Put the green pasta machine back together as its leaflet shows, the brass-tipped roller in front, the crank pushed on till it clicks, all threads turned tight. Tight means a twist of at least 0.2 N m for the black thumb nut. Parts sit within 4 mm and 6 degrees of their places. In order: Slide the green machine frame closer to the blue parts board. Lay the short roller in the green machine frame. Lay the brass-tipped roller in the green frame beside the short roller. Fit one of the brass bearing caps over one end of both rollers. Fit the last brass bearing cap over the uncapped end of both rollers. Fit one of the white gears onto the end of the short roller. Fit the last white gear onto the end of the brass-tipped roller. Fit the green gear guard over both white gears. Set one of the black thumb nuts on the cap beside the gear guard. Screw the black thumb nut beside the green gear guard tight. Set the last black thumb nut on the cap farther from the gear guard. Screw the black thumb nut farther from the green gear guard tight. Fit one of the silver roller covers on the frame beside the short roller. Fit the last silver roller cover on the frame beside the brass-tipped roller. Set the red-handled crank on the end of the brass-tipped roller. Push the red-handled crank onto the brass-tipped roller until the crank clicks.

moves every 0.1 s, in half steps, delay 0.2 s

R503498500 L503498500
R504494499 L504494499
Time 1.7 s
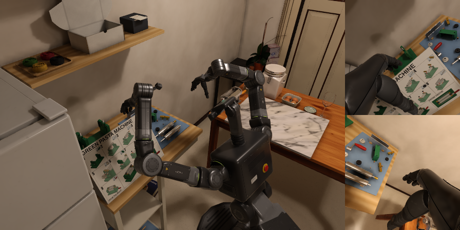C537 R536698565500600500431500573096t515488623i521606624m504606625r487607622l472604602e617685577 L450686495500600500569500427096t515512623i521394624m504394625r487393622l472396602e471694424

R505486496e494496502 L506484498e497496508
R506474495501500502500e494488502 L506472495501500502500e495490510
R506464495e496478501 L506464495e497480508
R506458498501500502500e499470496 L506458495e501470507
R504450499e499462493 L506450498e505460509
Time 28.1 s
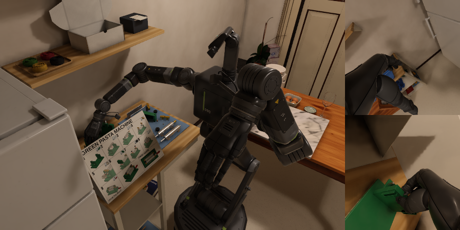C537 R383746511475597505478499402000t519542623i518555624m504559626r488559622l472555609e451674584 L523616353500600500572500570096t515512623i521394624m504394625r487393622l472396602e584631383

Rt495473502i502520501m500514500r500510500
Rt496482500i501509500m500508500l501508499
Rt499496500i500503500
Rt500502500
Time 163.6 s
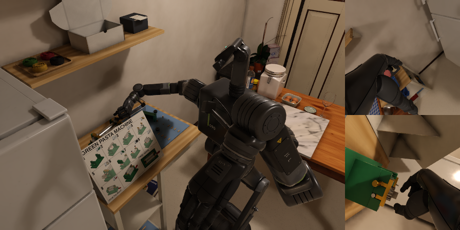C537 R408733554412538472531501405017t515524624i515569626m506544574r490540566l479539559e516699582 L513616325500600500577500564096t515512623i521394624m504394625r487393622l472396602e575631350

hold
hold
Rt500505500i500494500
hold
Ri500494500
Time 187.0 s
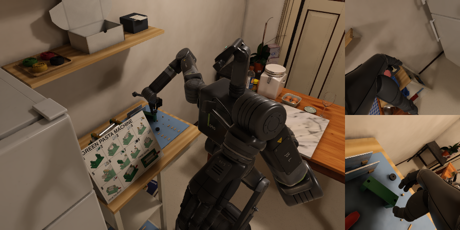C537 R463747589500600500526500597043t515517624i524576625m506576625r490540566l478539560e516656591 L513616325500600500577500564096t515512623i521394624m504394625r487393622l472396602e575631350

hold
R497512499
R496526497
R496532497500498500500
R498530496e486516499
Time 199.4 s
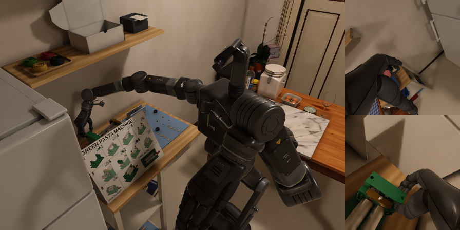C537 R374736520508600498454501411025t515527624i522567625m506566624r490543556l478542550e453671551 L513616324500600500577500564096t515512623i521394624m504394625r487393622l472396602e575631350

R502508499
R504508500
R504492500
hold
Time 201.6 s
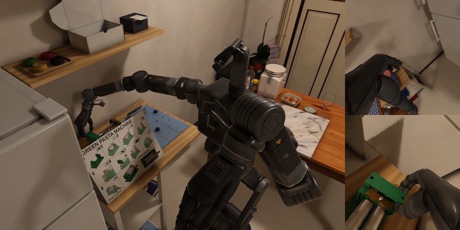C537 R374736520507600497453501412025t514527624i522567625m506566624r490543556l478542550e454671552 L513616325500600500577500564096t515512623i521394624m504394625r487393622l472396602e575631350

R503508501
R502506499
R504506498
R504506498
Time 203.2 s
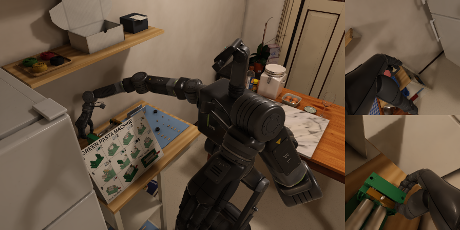C537 R374739519507600497453501412026t514526624i523568625m506567625r490543556l478542550e453672551 L513616324500600500577500564096t515512623i521394624m504394625r487393622l472396602e575631350

Rt500498500i500502500m500502500
Rt501493500i501505500m500505500r500498503l500499503
Rt501492500i501503500r500499503
Rt501495500i501502500m500503500r500498506l501498506
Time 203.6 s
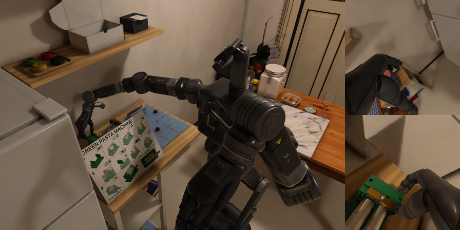C537 R374739520507600497453501412030t514524624i522570625m506569625r490543556l478542550e453672551 L513616325500600500577500564096t515512623i521394624m504394625r487393622l472396602e575631350

Rt501498500r500499503l501499503
R504486500
R508468502501500502500t501500500r500500502l500500502
R523450508
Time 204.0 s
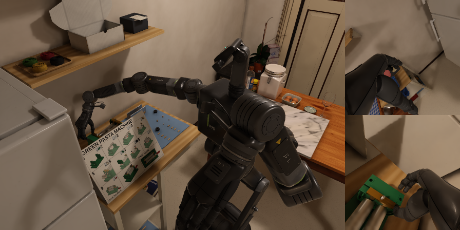C537 R374739519508600497453501412041t514518624i523574626m506574625r490541561l478540556e453672551 L513616324500600500577500564096t515512623i521394624m504394625r487393622l472396602e575631350

R545444519501498502500t501501500r500500502
R572450531501496502500t500502500r500500502l500500502
R593466540499496503500r500500502
R608486546499494503500
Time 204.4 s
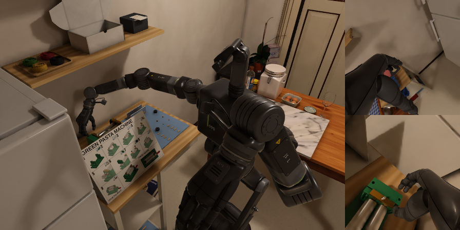C537 R378732521507600498453501412041t515518624i524574626m506574625r490541563l478540558e458668559 L512616324501600500577500564096t515512623i521394624m504394625r487393622l472396602e575631350

R613502547500494500500r500499501l501499501
R611514548500494500500t500501500i500499500r500499501
R608528546500494500500t500507499i500496499m500497499r500500499l501500499e580468550
R608536546501492502500t500501500i500499500m500499500r500500501l500501500e575474541
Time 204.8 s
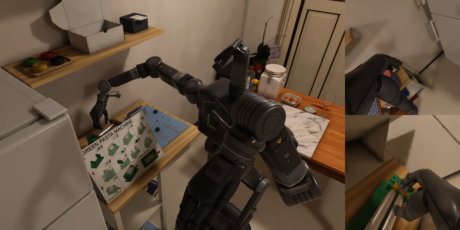C537 R397728530505600498456501410039t515519624i524574626m506574625r490541565l478539559e474659575 L513616325500600500577500564096t515512623i521394624m504394625r487393622l472396602e575631350

R604540543499492503500t500507499i500496499m500496499r500500499l500500499
R603540546501494502500t500498501i500501501m500500501r500500501l500500501
R604540543501494502500
R604538543501492502500
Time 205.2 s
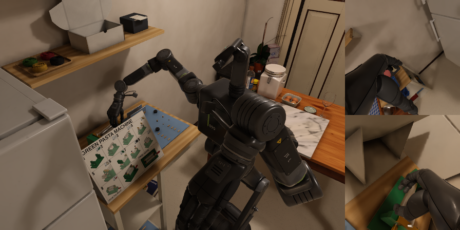C537 R418735539503600499461500408033t515523624i524571625m506572625r490540566l479539559e489653584 L513616325500600500577500564096t515512623i521394624m504394625r487393622l472396602e575631350

R604538543499492503500
R605534545500494500500
R607528544500494500500
R605522545501494502500
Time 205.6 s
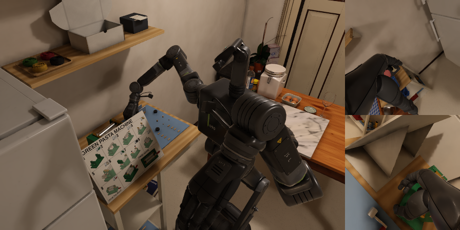C537 R439743549501600499465500406035t515522625i524572626m506572625r490540566l479539560e504650589 L513616325500600500577500564096t515512623i521394624m504394625r487393622l472396602e575631350

R598518542501494502500
R587520537e567500502
R568528529500496500500e546506500
R546534518
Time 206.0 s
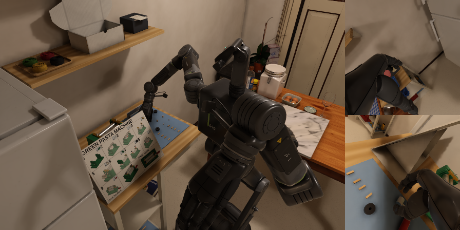C537 R459749558500600500468500405035t515522625i524572626m506572625r490540566l479539560e521650591 L513616325500600500577500564096t515512623i521394624m504394625r487393622l472396602e575631350

R524534510
R511524503
R503512501
hold
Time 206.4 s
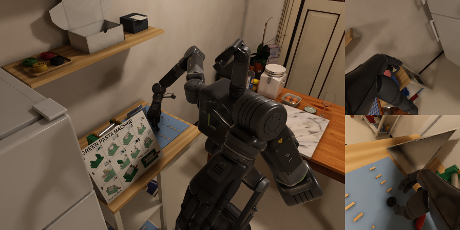C537 R470755563500600499470499405035t515521625i524572626m506572625r490540566l479539560e528653591 L513616325500600500577500564096t515512623i521394624m504394625r487393622l472396602e575631350

hold
hold
hold
hold
R496500497
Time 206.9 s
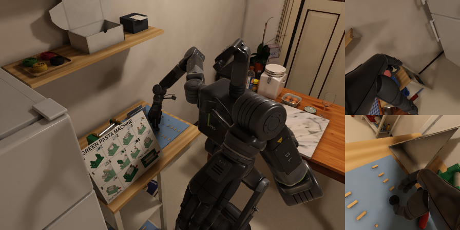C537 R470757563500600500470500405035t515521625i524572626m506572625r490540566l479539560e528654591 L513616325500600500577500564096t515512623i521394624m504394625r487393622l472396602e575631350

R495500496
hold
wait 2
R497518499502498499500
R498538501
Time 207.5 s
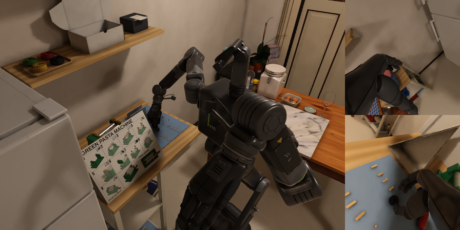C537 R470757563500600500470500405035t515521625i524572626m506572625r490540566l479539560e527654591 L513616325500600500577500564096t515512623i521394624m504394625r487393622l472396602e575631350

R497542499
R497532499
R499516498
hold
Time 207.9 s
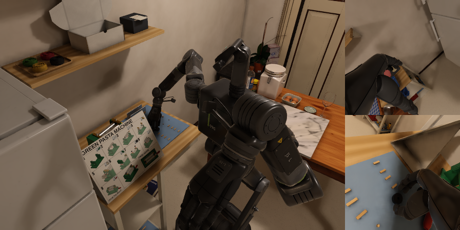C537 R469763563500600500471500404035t515521625i524572626m506572625r490540566l479539560e525659592 L513616325500600500577500564096t515512623i521394624m504394625r487393622l472396602e575631350

hold
Rt500504500i500495500m500497500
R499498498t500509500i500489500m500491500
Rt500513500i500487500m500488500
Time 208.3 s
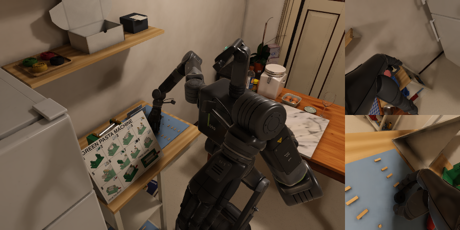C537 R469765563500600500471500404035t515521625i524572626m506572625r490540566l479539560e524660592 L513616325500600500577500564096t515512623i521394624m504394625r487393622l472396602e575631350

Rt500507500i500492499m500494500
Rt500501499m500499499
Rt501506498i499495498m500498498r500500499l500500499
Rt501512496i499494498m500496498r500500497l500500497
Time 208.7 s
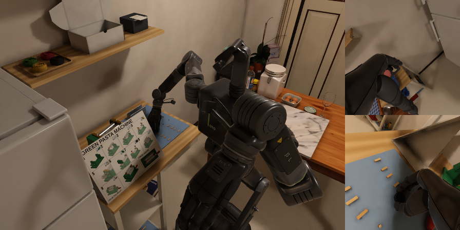C537 R469765563500600500471500404020t515528625i524563627m506564626r490540566l479539560e524660592 L513616325500600500577500564096t515512623i521394624m504394625r487393622l472396602e575631350

Rt501511497l501500497
Rt501509498i499495499m500497499r500500497
R499492498t501508498r500500497l501501498
R499484498l500500498
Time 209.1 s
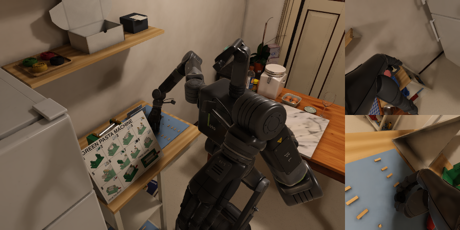C537 R469765563500600500471500404019t515529624i524562626m506564625r490540564l479539558e524660592 L513616325500600500577500564096t515512623i521394624m504394625r487393622l472396602e575631350

R501474497i499494498r500500497l500500498
R501468497r500500497l500500498
R501464497t501509498l500501498
R501464497r500501498l500501498
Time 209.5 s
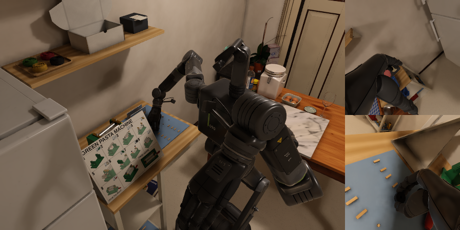C537 R469763563500600500471500404019t515528624i524562626m506564625r490540561l479540555e525659592 L513616325500600500577500564096t515512623i521394624m504394625r487393622l472396602e575631350

R499476498t502510498l500501498
R499490498m500496499r500501498
Rl500501499
Rr499501499l500501499
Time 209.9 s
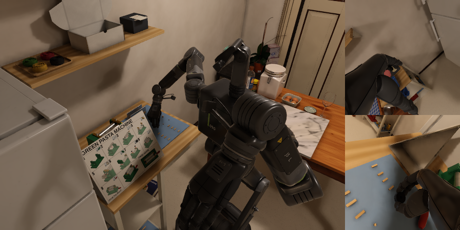C537 R470757563500600500471500404019t515528624i524562626m506563625r490541558l478541552e527654591 L513616325500600500577500564096t515512623i521394624m504394625r487393622l472396602e575631350

hold
R491492491t501511497r500501499
R475482484500498500500i499494498r500501499e475488500
R455472472
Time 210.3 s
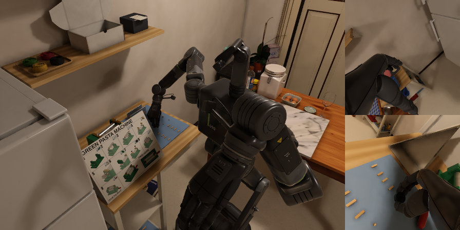C537 R469757563500600500471500404019t515528625i524562626m506563625r490542556l478542551e527654591 L513616325500600500577500564096t515512623i521394624m504394625r487393622l472396602e575631350

R438464466501498497500i498493498
R423456456
R417450452499504498500
R415450449499508498500
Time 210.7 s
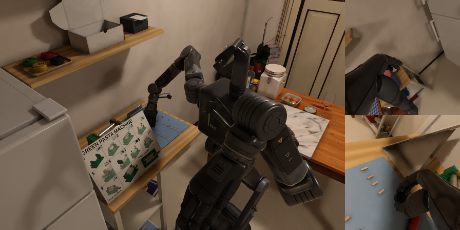C537 R462752559501600500472500404019t515529624i524562626m506563626r490543556l478542551e520652591 L513616325500600500577500564096t515512623i521394624m504394625r487393622l472396602e575631350

R412450448499512498500
R409452447499514498500
R410454449500516500500
R410456449502518499500
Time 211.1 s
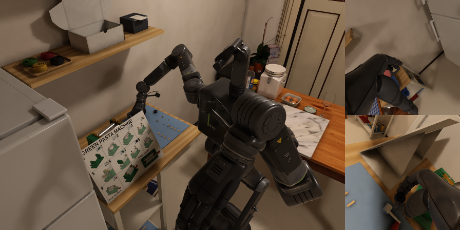C537 R445743549503600500468501405019t515529624i524562626m506563626r490543556l478542551e508649590 L513616325500600500577500564096t515512623i521394624m504394625r487393622l472396602e575631350

R409456447502520499500
R409462447500524500500
R407466448501526502500
R405472448503528501500
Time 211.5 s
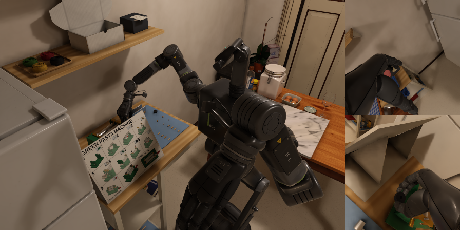C537 R427734539504600500456501410019t515529624i524562626m506563626r490543556l478542551e496648586 L513616325500600500577500564096t515512623i521394624m504394625r487393622l472396602e575631350

R403478448504528503500
R404484450502528504500
R410492456502526504500
R420500462502524504500
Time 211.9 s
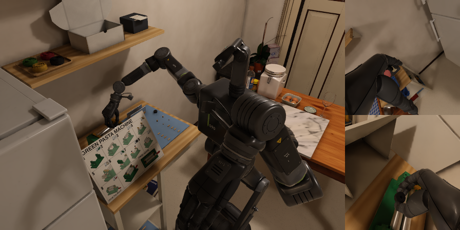C537 R408729529504600500441502419019t515529624i524562626m506563626r490543556l478542551e483651580 L513616325500600500577500564096t515512623i521394624m504394625r487393622l472396602e575631350

R433506471502518504500
R449506478502512504500
R463506486502506504500
R476504490
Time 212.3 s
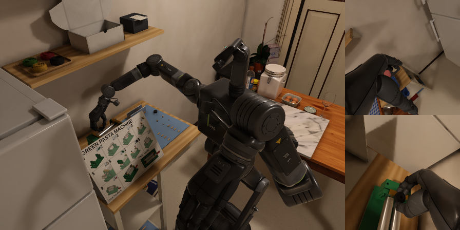C537 R391729521503600500429502430019t515529624i524562626m506563626r490543556l478542551e472658574 L513616325500600500577500564096t515512623i521394624m504394625r487393622l472396602e575631350

hold
hold
hold
hold
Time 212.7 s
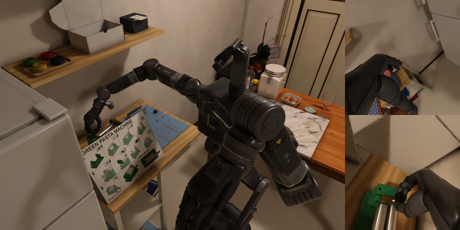C537 R385730519501600501427502432019t515529624i524562626m506563626r490543556l478542551e468662570 L513616325500600500577500564096t515512623i521394624m504394625r487393622l472396602e575631350

hold
hold
R503496501
R505496502
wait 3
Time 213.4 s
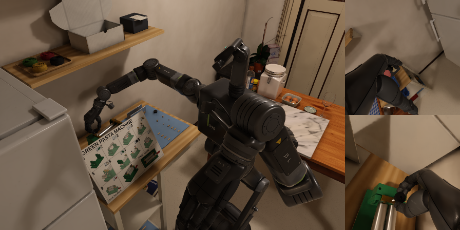C537 R385730519501600501427502432019t515529624i524562626m506563626r490543556l478542551e468661571 L513616325500600500577500564096t515512623i521394624m504394625r487393622l472396602e575631350

R502498499i499493498m500495498
R502500499501500502500
R502502499
R502504499500500504500
R502506499
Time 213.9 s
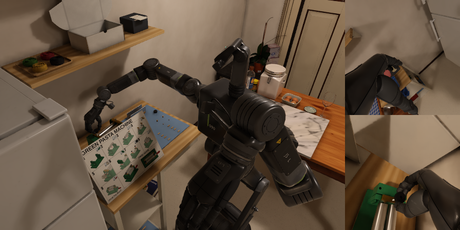C537 R386730520501600501427502432019t515529624i524562626m507563625r490543556l478542551e468661571 L513616325500600500577500564096t515512623i521394624m504394625r487393622l472396602e575631350

R503508501
R503508501
R502506499
R502506499
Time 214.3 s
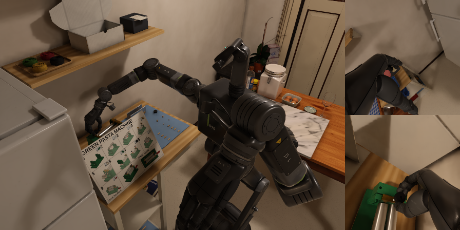C537 R385732520499600501427500432019t515529624i524562626m507563625r490543556l478542551e468661571 L513616325500600500577500564096t515512623i521394624m504394625r487393622l472396602e575631350

R502506499
R502508499
R502508499
R502506499
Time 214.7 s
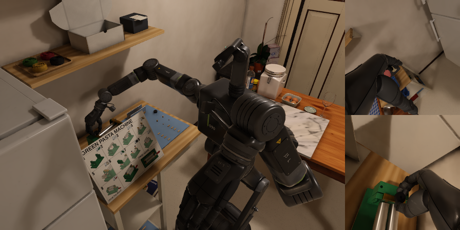C537 R385734520499600501427500432019t515529624i524562626m507563625r490543556l478542551e468662571 L513616325500600500577500564096t515512623i521394624m504394625r487393622l472396602e575631350

hold
hold
Rt500505499i500498499m499498499r500500501l500500501
Rt500496500i502504500m498504500r500499502
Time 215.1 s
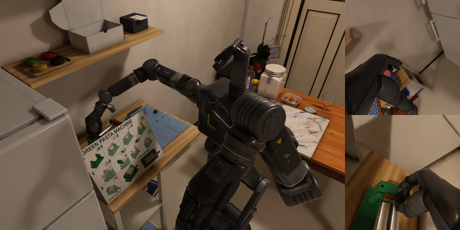C537 R385735520499600501427500432019t515528624i524562626m507563625r490543556l478542551e468662570 L513616325500600500577500564096t515512623i521394624m504394625r487393622l472396602e575631350

Rt500495500i503503500r500499502l500499502
R502500499t497496500i504501500m502505500r500499502l501499502
Rt494499500i505497500m505503500r500500502l501499502
Rt492501500i505496500m507502500r500500502
Rt495503500i503495500l500500501
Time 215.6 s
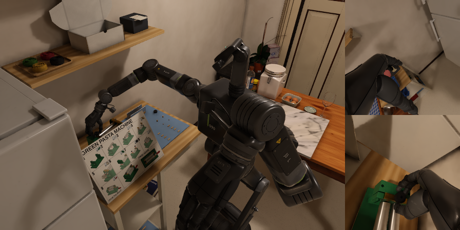C537 R385736520499600501427500432027t514524624i528564626m506568625r490541558l478541553e468662570 L513616325500600500577500564096t515512623i521394624m504394625r487393622l472396602e575631350

Rt499506500i500495500m502497500r500500501l500500501
Rt503511499i496493499m500493499r500500501
Rt504514498i494493499m498491499
Rt506511498i495495499m498492498r500500501l500500501
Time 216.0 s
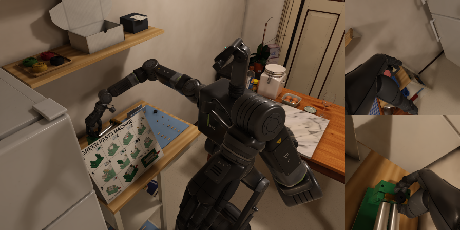C537 R385736520499600501427500432020t508528624i531558626m512567625r490541560l478541555e468662570 L513616325500600500577500564096t515512623i521394624m504394625r487393622l472396602e575631350

Rt507511498
Rt508511497i496496498
Rt508511497i495496498m497493498
Rt508512497i495497498m495493498
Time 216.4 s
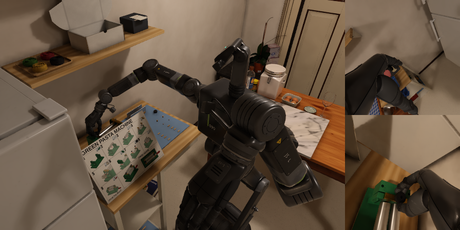C537 R385736520499600501427500432017t509529625i528559627m511564625r490541561l478541556e468662570 L513616325500600500577500564096t515512623i521394624m504394625r487393622l472396602e575631350

Rt508512497i494496498m495493498
Rt507513497i494496498m496492498
Rt506513496i495495498m497492498
Rt505514496m498493498
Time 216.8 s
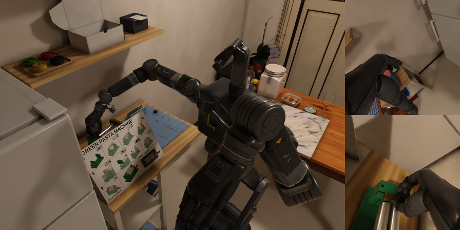C537 R385736520499600501427500432018t515528625i523563626m506561625r490542561l478541556e468662570 L513616325500600500577500564096t515512623i521394624m504394625r487393622l472396602e575631350

Rt504500499i499501499m497500500
Rt503497500i500504500m496504501
R504496498t503496500i501504500
Rt498497500i504501500m500506500
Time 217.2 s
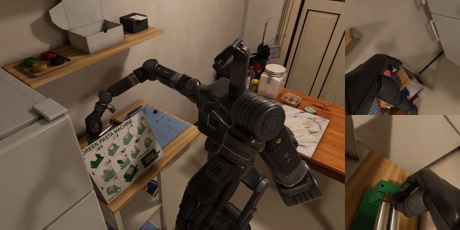C537 R385736520499600501427500432019t520528624i519566626m502559625r490542561l478541556e468662570 L513616325500600500577500564096t515512623i521394624m504394625r487393622l472396602e575631350

Rt492497500i508497500m506506500
Rt487499500i511494500m511506500
Rt488500500i509493500m511504500
Rt493504499i504493499m506500499r500500501
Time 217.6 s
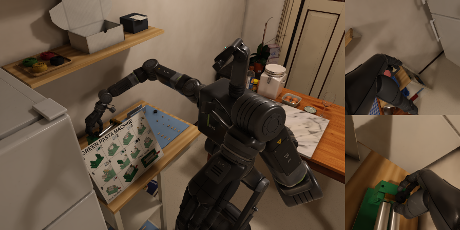C537 R386736520499600501427500432027t516524625i526566626m504567626r490542561l478541556e468662570 L513616324500600500577500564096t515512623i521394624m504394625r487393622l472396602e575631350

Rt500510499i498493499m501494499
Rt504514498i494492498m499491498
Rt507512498m498491498
Ri496495499
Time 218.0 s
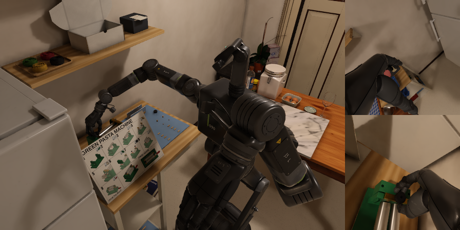C537 R386736520499600501427500432018t508529624i531558626m512566625r490541562l478541556e468662570 L513616325500600500577500564096t515512623i521394624m504394625r487393622l472396602e575631350

Rt507511498i496496499
Rt507511497i495496498m497493498
Rt508511497i495497498m496493498
Rt509512497i494496498m495492498
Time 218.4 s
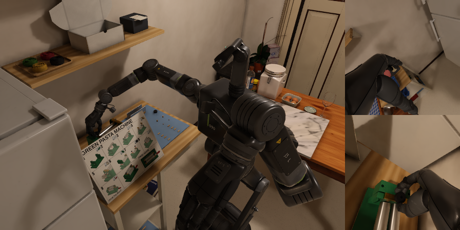C537 R385736520499600501427500432017t510529624i528559626m511564625r490541562l478541556e468662570 L513616325500600500577500564096t515512623i521394624m504394625r487393622l472396602e575631350

Ri494496498m495492498
Rt507513497i494495498m496492498
hold
Rt504501500i498500500m498500501
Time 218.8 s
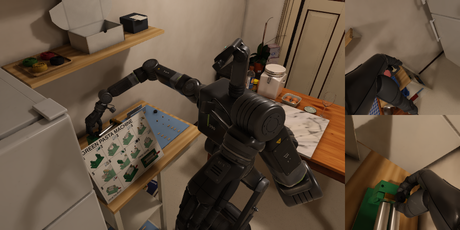C537 R385736520499600501427500432018t516529625i522563626m505561625r490541562l478541556e468662570 L513616325500600500577500564096t515512623i521394624m504394625r487393622l472396602e575631350

Rt504498500i500503500m497502501
Rt504497500i501504500m496504500
Rt501497500i503502500m498504500
Rt494497500i507499500m504506500
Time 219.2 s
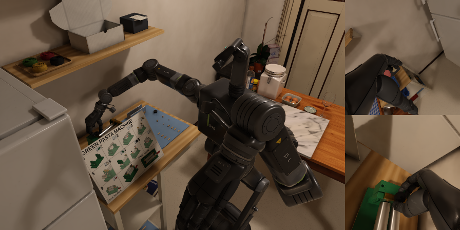C537 R386736520499600501427500432021t521527625i519566626m501561626r490541562l478541556e468662570 L513616325500600500577500564096t515512623i521394624m504394625r487393622l472396602e575631350

Rt488498500i510495500m509506500
Rt487500500i510493500m512505500
Rt491502499i505493499m509501499
Rt498507499i500493499m504497499
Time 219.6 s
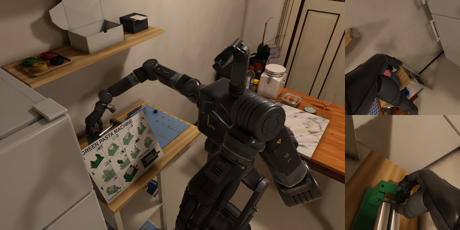C537 R386736520499600501427500432027t513524625i529565626m506568626r490541562l478541556e468662570 L513616325500600500577500564096t515512623i521394624m504394625r487393622l472396602e575631350

Rt502513498i495492499m499492499
Rt504514498i494493499m498491499
R502498499t506511499i496495499
Rt507511498i496496498m498493498
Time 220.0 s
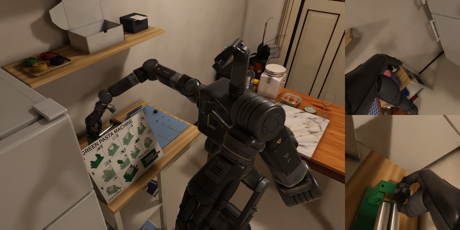C537 R386736520499600501427500432017t508529624i530558626m512565625r490541562l478541556e468662570 L513616325500600500577500564096t515512623i521394624m504394625r487393622l472396602e575631350

Rt508511497i496497498m497493497
Rt508512497i495497498m496493498
Rt508512497i495497498m495492498
Rt508513497i494496498m495492498
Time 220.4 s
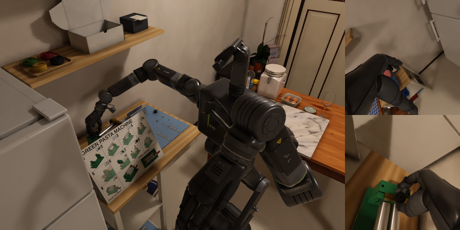C537 R386736520499600501427500432018t511529625i527560626m511564625r490541562l478541556e468662570 L513616325500600500577500564096t515512623i521394624m504394625r487393622l472396602e575631350

Rt507513497i494495498m496492498
Rt506513496i495495498m497492498
hold
Rt503500499i499501499m497501500
